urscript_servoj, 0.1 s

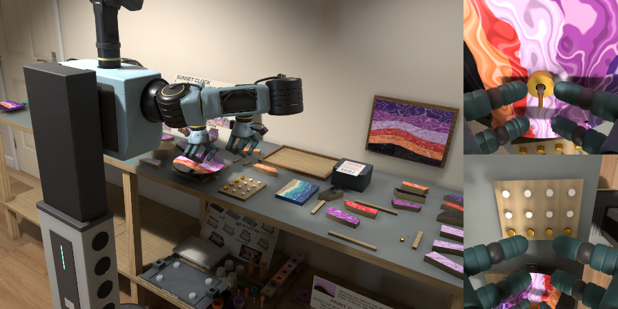R joints 112 64 -119 124 -87 77 57, 395 -238 126, 0 0 -100, -100 0 0, 19, tips 19 -18 110, 19 17 109, -19 17 109, -19 -17 109. L joints 88 13 -107 93 -89 63 67, 412 -48 43, -4 -17 -98, 98 -21 0, 20, tips 19 18 109, 19 -18 109, -19 -18 109, -19 18 109. Torso joints 725. Base. Camera -676 -919 649, 77 52 -38, 57 -82 4
servoj([1.9582, 1.1164, -2.0815, 2.1636, -1.5213, 1.3421, 1.0006]) # right
rq_move(213) # right
set_thumb([0.019, -0.018, 0.110]) # right
set_index([0.019, 0.017, 0.109]) # right
set_middle([-0.019, 0.017, 0.109]) # right
set_ring([-0.019, -0.017, 0.109]) # right
servoj([1.5345, 0.2254, -1.8735, 1.6172, -1.5506, 1.0990, 1.1691]) # left
rq_move(209) # left
set_thumb([0.019, 0.018, 0.109]) # left
set_index([0.019, -0.018, 0.109]) # left
set_middle([-0.019, -0.018, 0.109]) # left
set_ring([-0.019, 0.018, 0.109]) # left
set_torso([0.725])
set_base([0.000, 0.000, 0.0000])

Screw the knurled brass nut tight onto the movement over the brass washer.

set_index([0.019, 0.018, 0.109]) # right
servoj([1.5347, 0.2249, -1.8736, 1.6169, -1.5503, 1.0993, 1.1668]) # left
rq_move(232) # left
set_thumb([0.019, 0.013, 0.109]) # left
set_index([0.019, -0.013, 0.109]) # left
set_middle([-0.019, -0.013, 0.109]) # left
set_ring([-0.019, 0.013, 0.109]) # left
